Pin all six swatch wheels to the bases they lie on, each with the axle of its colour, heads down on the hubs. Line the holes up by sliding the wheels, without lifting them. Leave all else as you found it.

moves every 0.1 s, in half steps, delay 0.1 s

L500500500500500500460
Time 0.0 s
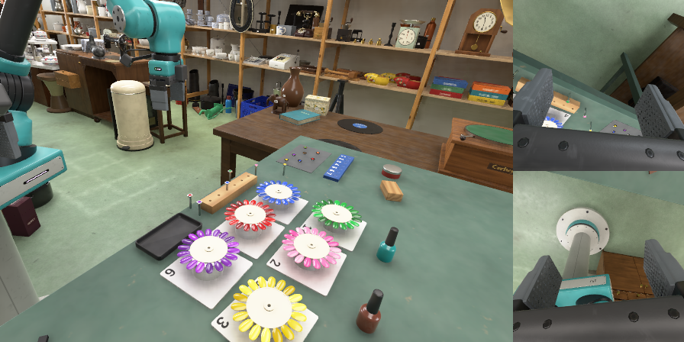C528 R417550325501600500483500402094 L448558440500600500517500598094

L506506485500502500460
L518514462500506500460
L531524434500508500460
L540532416500510500460
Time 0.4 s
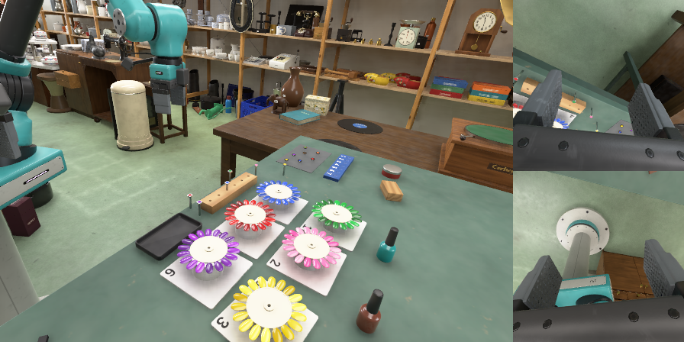C528 R417550325501600500482500402094 L451560434500600500520500598072

L547540400500514500460
L551542394500514500467
L553542390500514500500
L553542390500514500500
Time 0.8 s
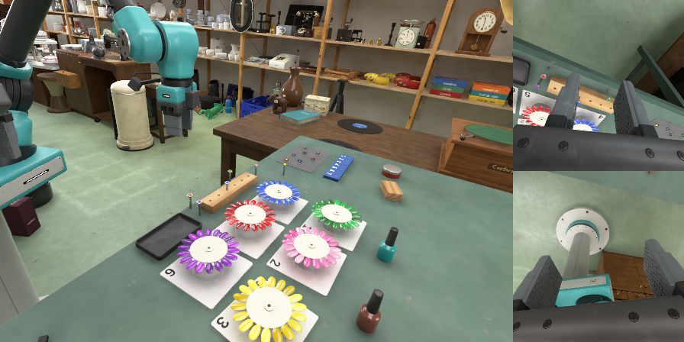C528 R417550325501600500483500402094 L461568412500600500530500596036

L551540392499514498500
L549540398499514498500
L542544412499514498500
L531548436500510500500
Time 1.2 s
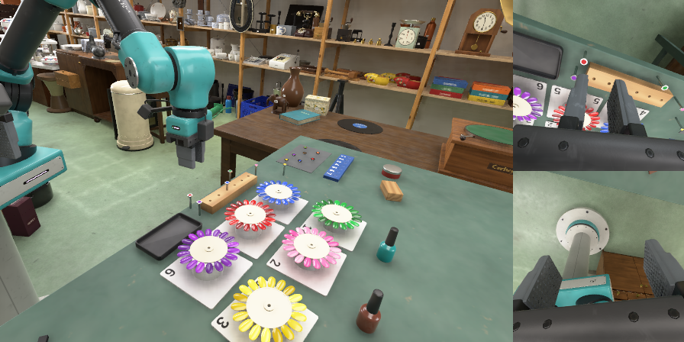C528 R417550325501600500482500402094 L472577389500600500540500592025

L522546457500508500500
L513542471499506498500
L507526487499504498500
hold
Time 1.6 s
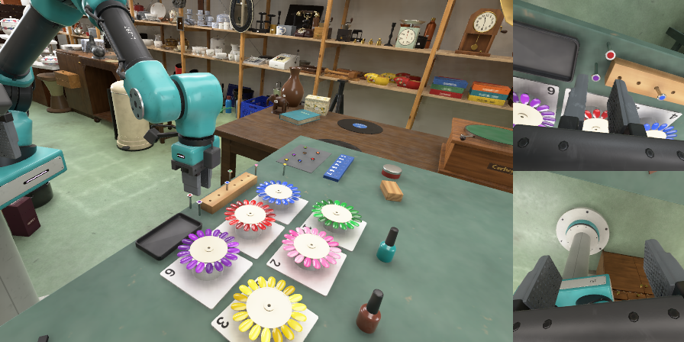C528 R417550325501600500483500402094 L476587380500600500545500589025

hold
L500500500
hold
L503508497
L509518492
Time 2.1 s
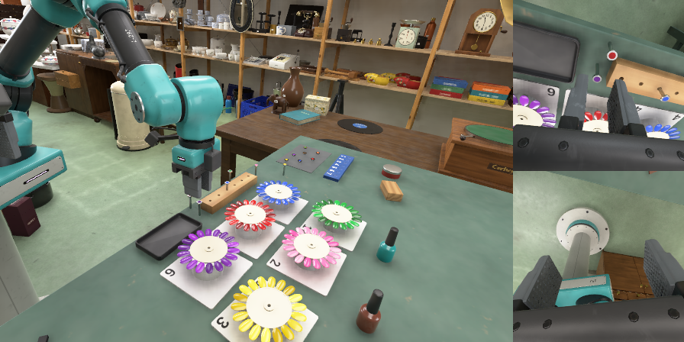C528 R417550325501600500483500402094 L477587380500600500545500589025

L509522492
L505522496
L500518500
L498516501
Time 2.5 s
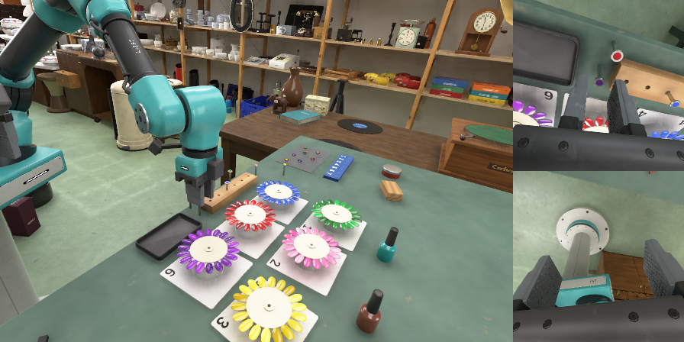C528 R417550325501600500483500402094 L478592379500600500545500589025

L500510500
L500508500
L500504500
hold
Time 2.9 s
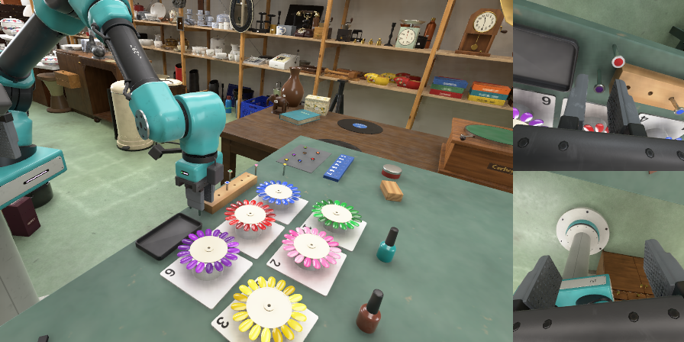C528 R417550325501600500483500402094 L478594379500600500545500589025

L500500500500500500475
hold
hold
hold
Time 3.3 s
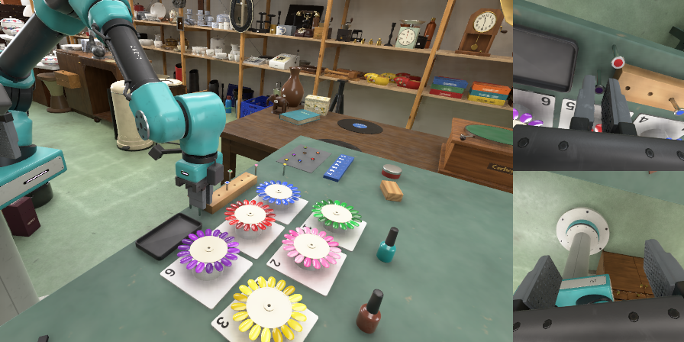C528 R417550325501600500483500402094 L478594379500600500545500589012

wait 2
L500498500
L500488500
L500476500
L500460500
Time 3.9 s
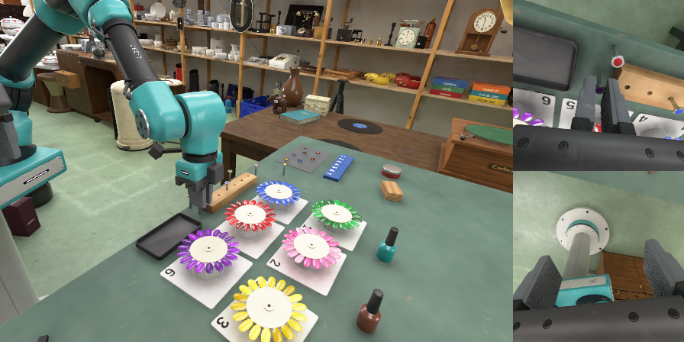C528 R417550325501600500483500402094 L478593379500600500545500589011

L500452500
L500452500
L500460500
L500478500
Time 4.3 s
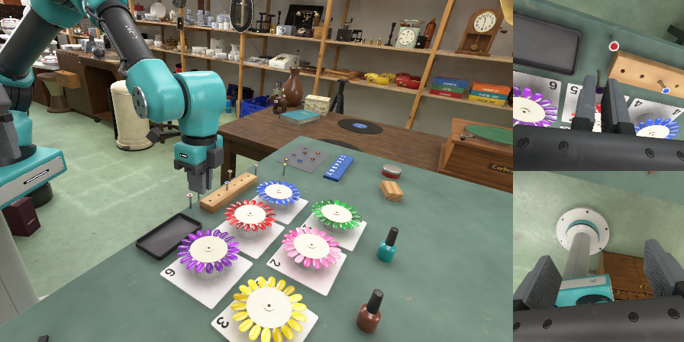C528 R417550325501600500483500402094 L478584379500600500545500589011

hold
hold
L505500478500522500500
L512498457500544500500
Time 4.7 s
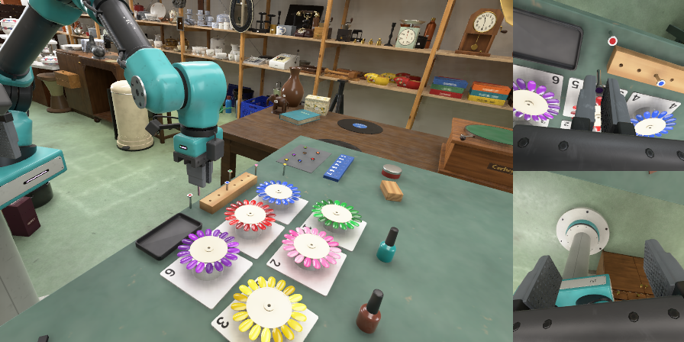C528 R417550325501600500483500402094 L478581379500600500545500589011

L511498450500552500500
L512498451500554500500
L512500451502552499500
L512500449500552500500
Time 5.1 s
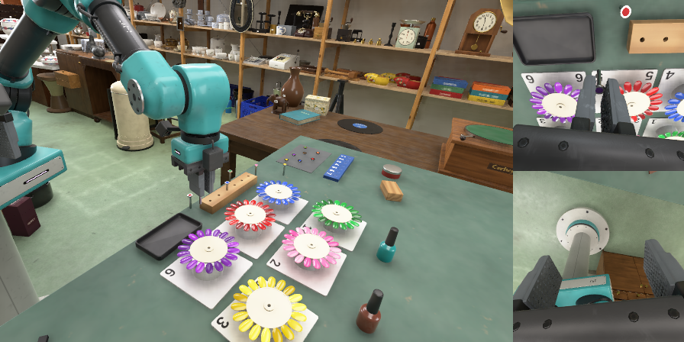C528 R417550325501600500483500402094 L481580369500600500575500566011

L512498449500554500500
L512500451500554500500
L512498451500552500500
L511500450500554500500
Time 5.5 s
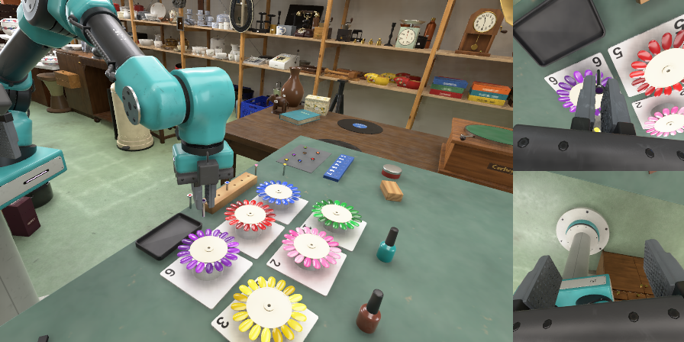C528 R417550325501600500483500402094 L483580358500600501595500531011

L512502451500552500500
L513506456500550500500
L510510461500544500500
L506512467500536500500
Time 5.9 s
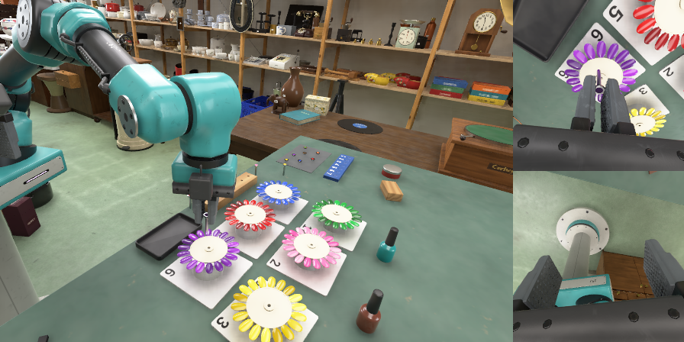C528 R417550325501600500483500402094 L486580348500600501600500492011

L505508481500520500500
hold
hold
hold
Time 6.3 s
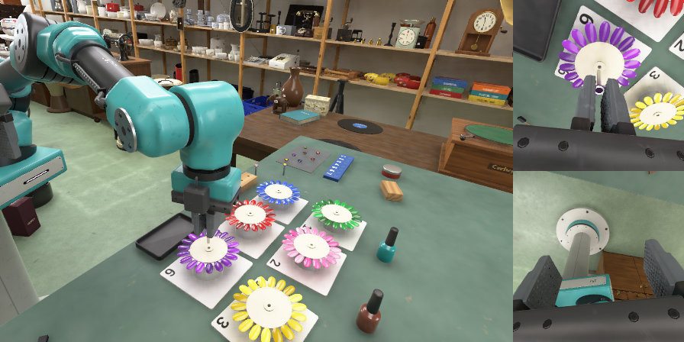C528 R417550325501600500483500402094 L487582343500600501597500475011

L502506499
L500512497
L500512497
L502508499
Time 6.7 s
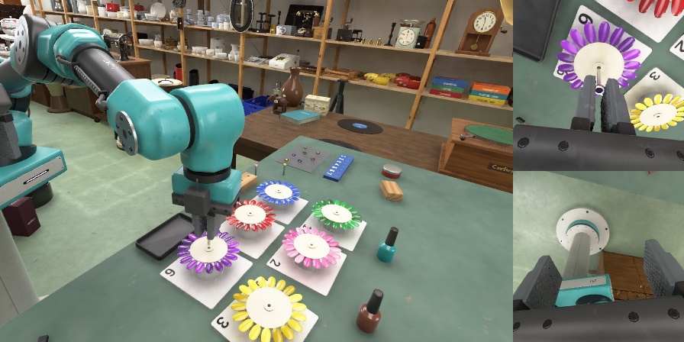C528 R417550325501600500483500402094 L487583343500600501597500475011

L500508500
L500508500
L500504500
hold
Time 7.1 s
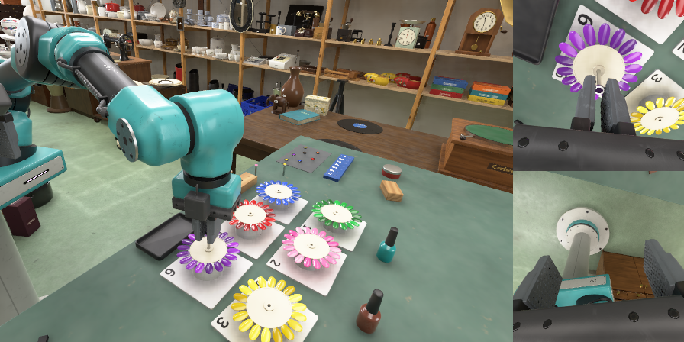C528 R417550325501600500483500402094 L487585343500600501597500475011

hold
hold
L501500494
L500500487
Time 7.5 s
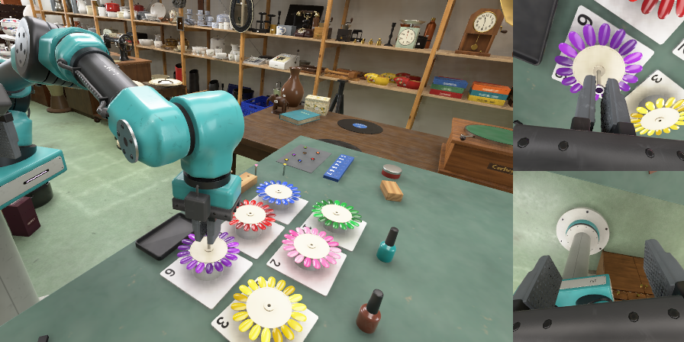C528 R417550325501600500483500402094 L487585343500600501597500475011

L499502483
L500500487
L501500492
L500500497
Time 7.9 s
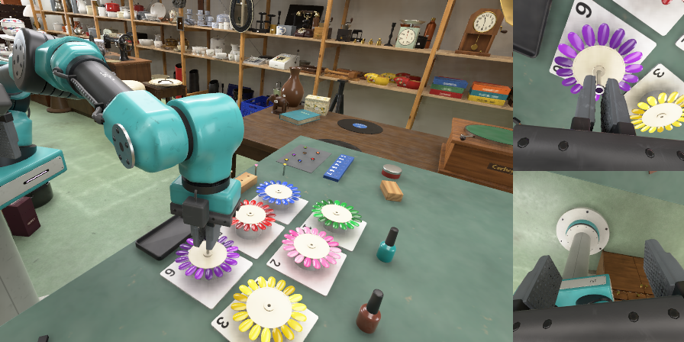C528 R417550325501600500483500402094 L487585340500600501597500475011

L500502500
L500504500
L500506500
L500506500
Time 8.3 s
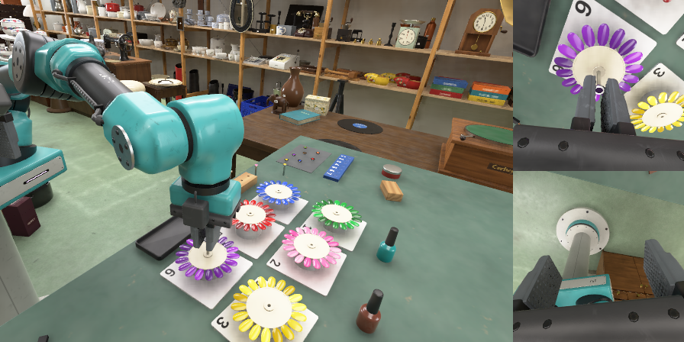C528 R417550325501600500483500402094 L487585339500600501597500475011

L500506500
hold
hold
hold
L500512500
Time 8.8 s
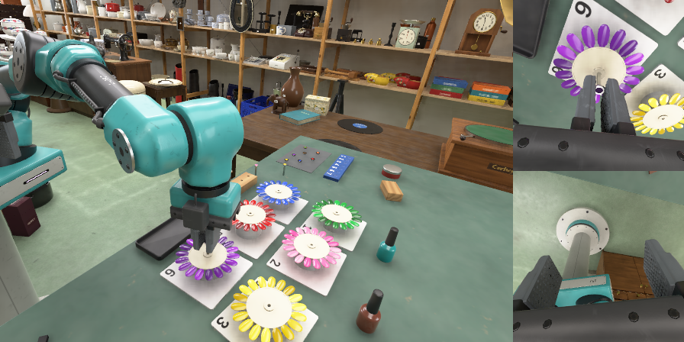C528 R417550325501600500483500402094 L487586339500600501597500475011

L500522500
L500526500
L500522500
L500516500
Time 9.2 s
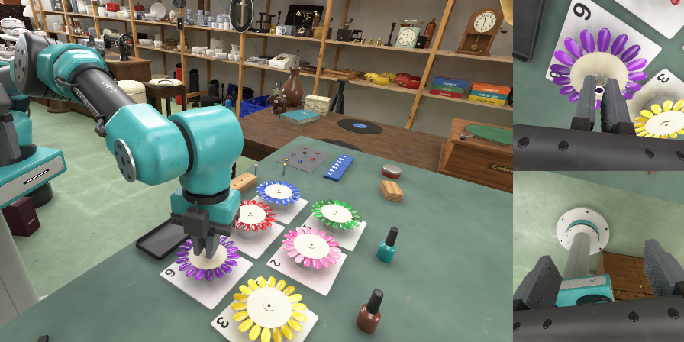C528 R417550325501600500483500402094 L487590339500600501597500475011

L500508500
hold
L500502500500502500514
hold
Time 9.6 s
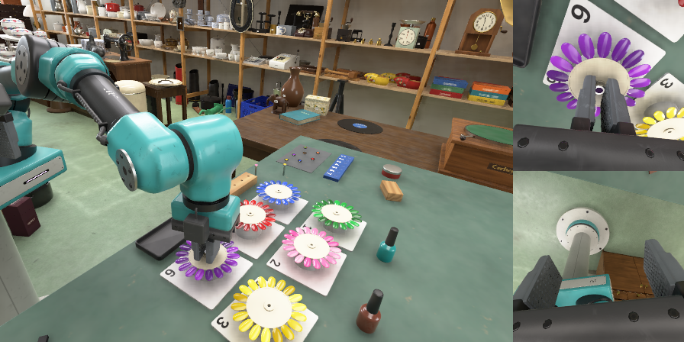C528 R417550325501600500483500402094 L487592339500600501597500475011

hold
hold
hold
hold
L496476508499498498500
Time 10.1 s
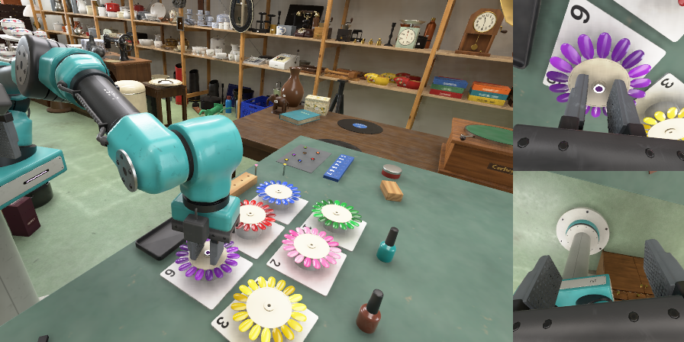C528 R417550325501600500483500402094 L487593339500600501597500475025

L494458521499494498500
L486462540497490500500
L479484556494484502500
L474488570493480501500
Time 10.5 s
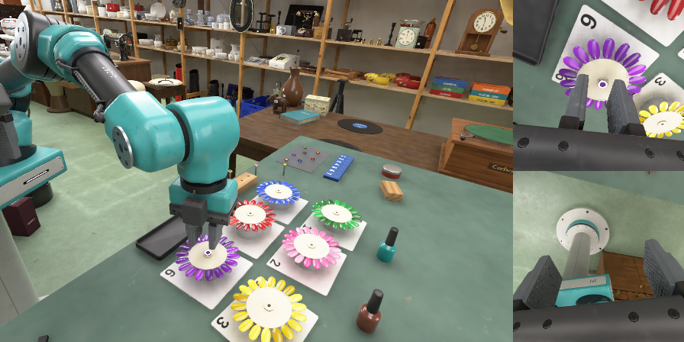C528 R417550325501600500483500402094 L486587344501600500598499479025

L469496582493478501500
L466498595491476502500
L466498597490476500500
L466500592491476502500
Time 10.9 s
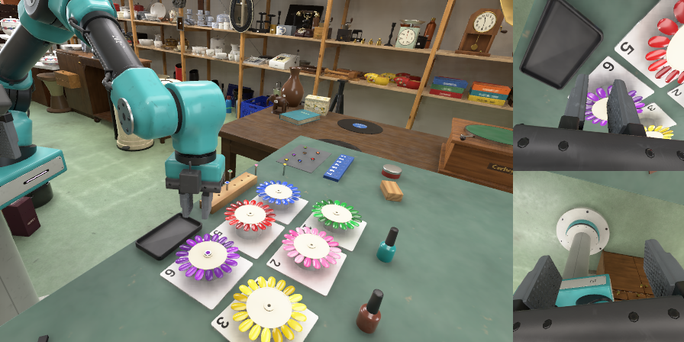C528 R417550325501600500483500402094 L479585362501600494600499495025

L471504575491480502500
L476508563494484502500
L482512548496488501500
L490514532497492500500
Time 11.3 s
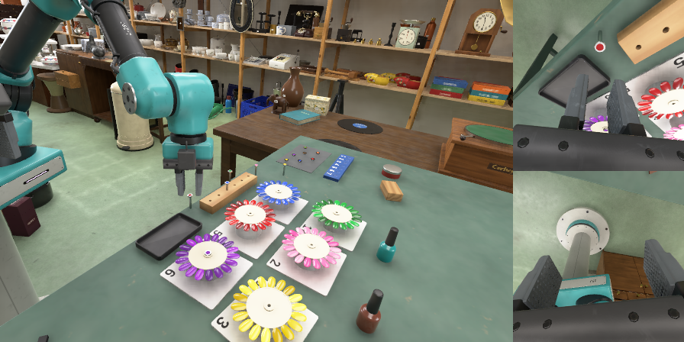C528 R417550325501600500483500402094 L472586379502599487599500511025

L496510514500496500500
hold
hold
hold
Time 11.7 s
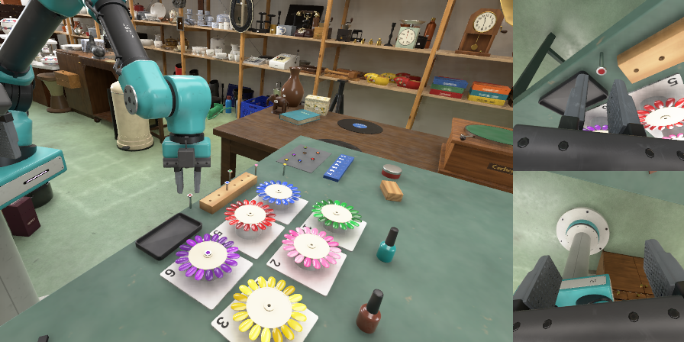C528 R417550325501600500483500402094 L471588383502599486599500515025

L500512500
L501524502
L501524502
L498516501
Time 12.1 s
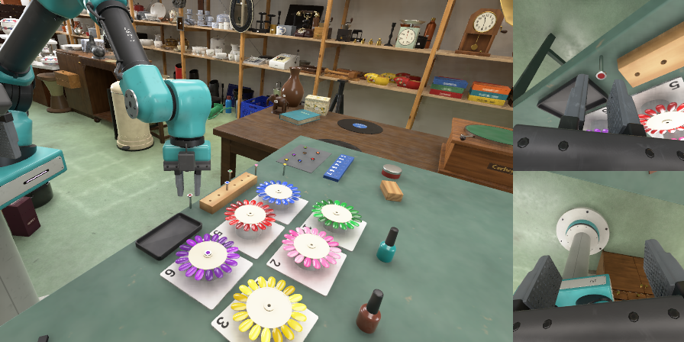C528 R417550325501600500483500402094 L471591383502599487599500515025

L500512500
L500508500
hold
hold
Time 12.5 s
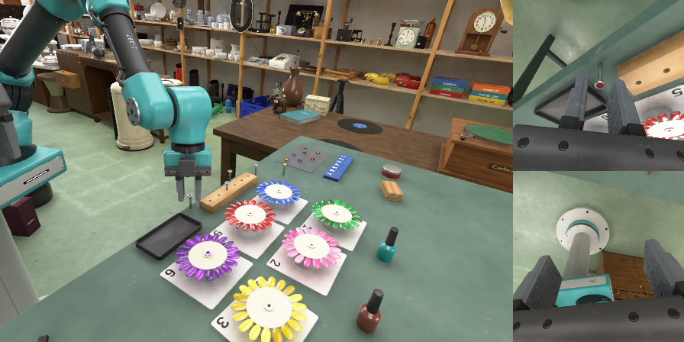C528 R417550325501600500483500402094 L471594383502599487599500515025

L500500500500500500475
hold
hold
hold
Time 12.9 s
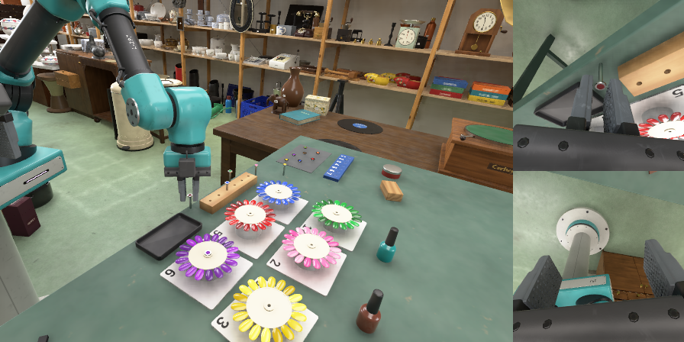C528 R417550325501600500483500402094 L471594383502599487599500515012

hold
hold
L500498500
L500490500
L500478500
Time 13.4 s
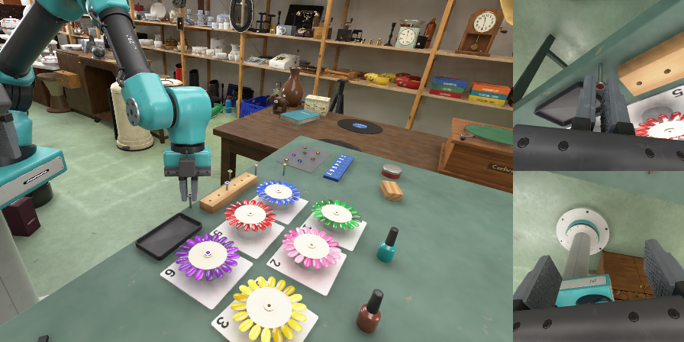C528 R417550325501600500483500402094 L471594383502599487599500515010

L500462500
L500450500
L500450500
L502460499
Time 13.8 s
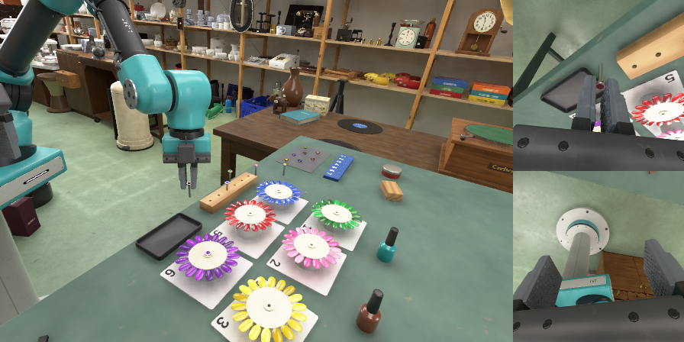C528 R417550325501600500483500402094 L471585383503599486599500515010

L502476499
L500492500
hold
hold
L522500490500498500500
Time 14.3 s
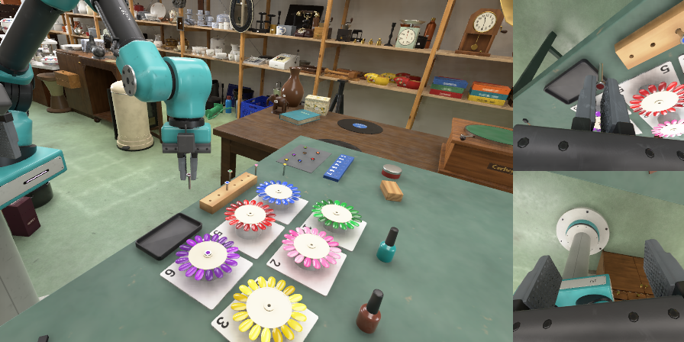C528 R417550325501600500483500402094 L471580383502599487599500515010

L549498478500496500500
L571498470501494502500
L586498463501492502500
L588500462500492500500
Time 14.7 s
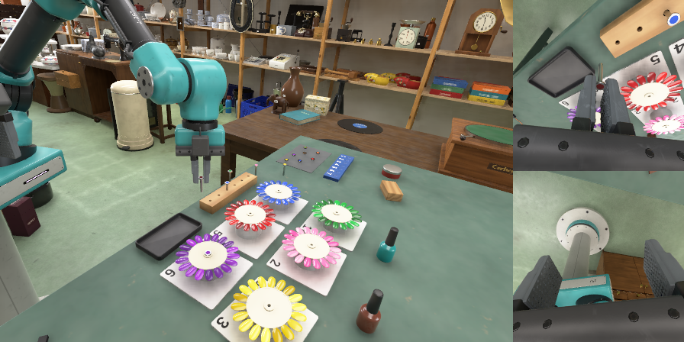C528 R417550325501600500483500402094 L481580379502599487598500518010

L585500465500494500500
L571504470500494500500
L559508475500494500500
L546510481
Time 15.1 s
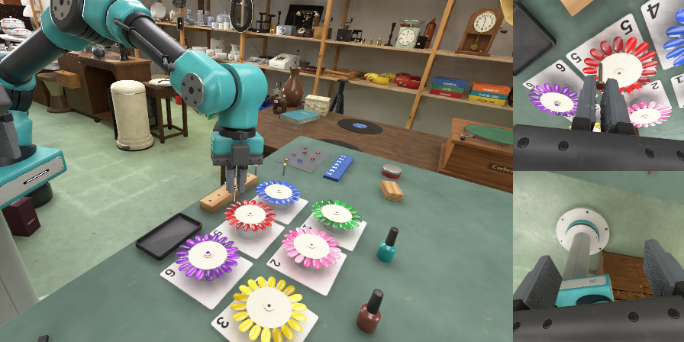C528 R417550325501600500483500402094 L499580372501599487597502523010

L530512486500498500500
L515508493
hold
hold
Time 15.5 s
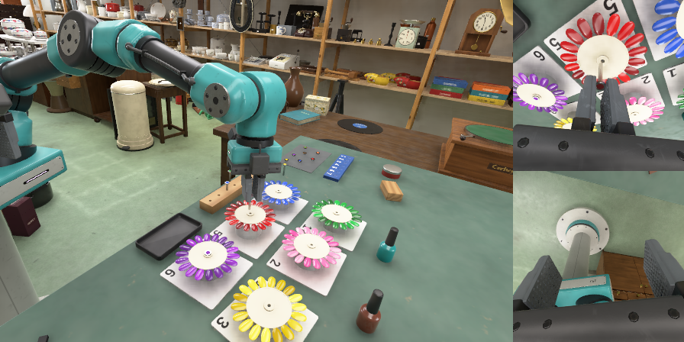C528 R417550325501600500483500402094 L506582369502599487597502525010

hold
L502504499
L503508497
L502510499
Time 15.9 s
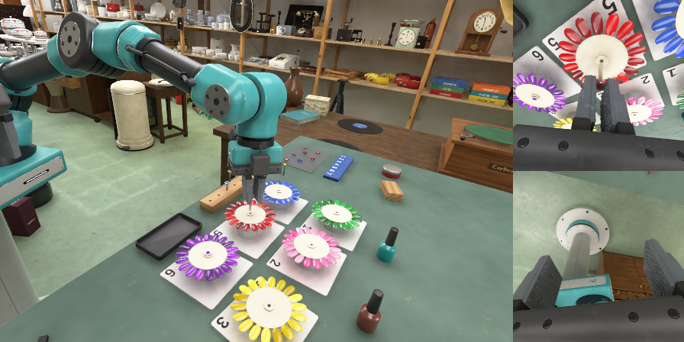C528 R417550325501600500483500402094 L506583369502599487597502525010

L501506502
L501506502
L500506500
hold
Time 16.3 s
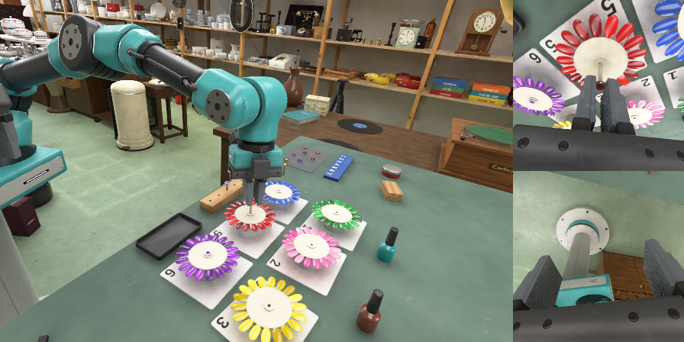C528 R417550325501600500483500402094 L506584369502599487597502525010

L500502500
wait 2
L499500493
L499500486
L497500484
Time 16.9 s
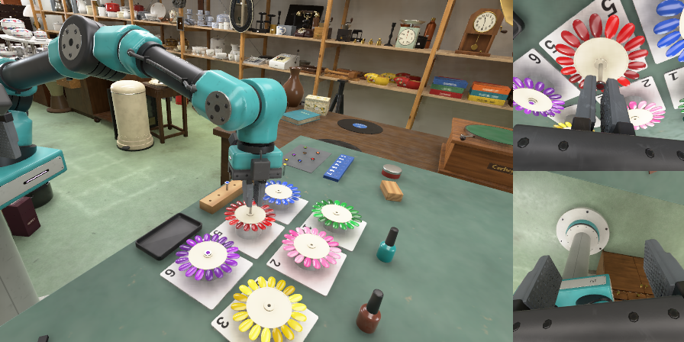C528 R417550325501600500483500402094 L506585368502599487597502525010

L497500487
L498500491
L500500497
hold
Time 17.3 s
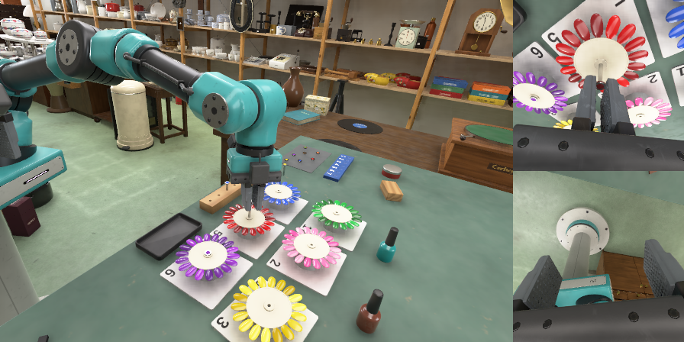C528 R417550325501600500483500402094 L506585365502599488597502525010

L500504500
L500506500
L500506500
L500504500
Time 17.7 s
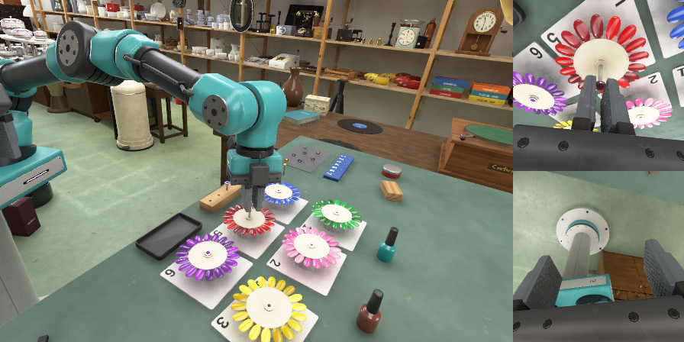C528 R417550325501600500483500402094 L506585365502599487597502525010

hold
hold
L500512500
L500522500
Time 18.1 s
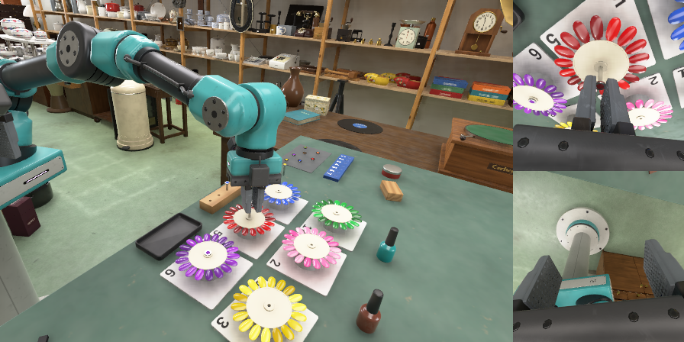C528 R417550325501600500483500402094 L506586365502599487597502525010

L500526500
L500522500
L500516500
L500508500
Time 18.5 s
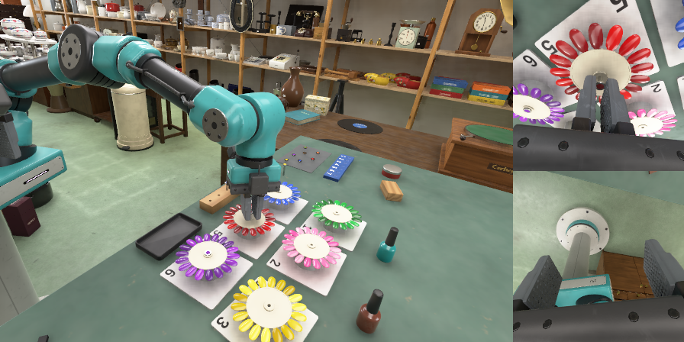C528 R417550325501600500483500402094 L506591365502599487597502525010

hold
L500502500500500500515
hold
hold
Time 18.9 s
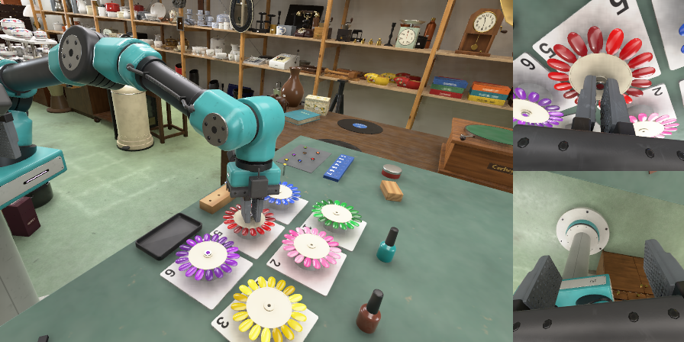C528 R417550325501600500483500402094 L506592365502599488597502525010

hold
hold
hold
L499474506499498498500
L496454514499494498500
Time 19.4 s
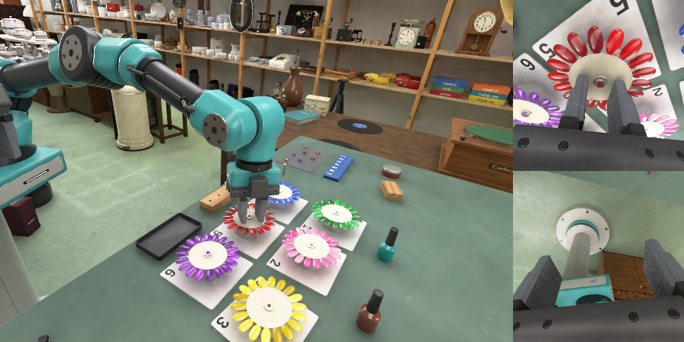C528 R417550325501600500483500402094 L506592365502599488597502525025

L487458534497486497500
L477480555495482497500
L472484570493478498500
L468494581493474498500
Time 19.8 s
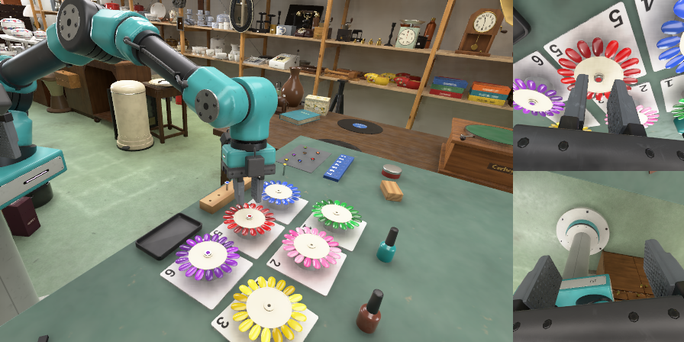C528 R417550325501600500483500402094 L503584373505599485594500533025

L464498586493472495500
L466504579493476495500
L475508561493480498500
L483514545496484498500
